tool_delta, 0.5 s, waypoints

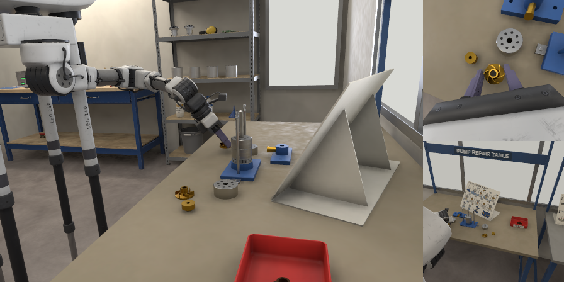R 36 286 1028, 56 82 12, 22 -1 -98, 45. Base. Camera 322, -1 26 96, 100 5 0

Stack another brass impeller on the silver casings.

R581537382486500520489 B500500500
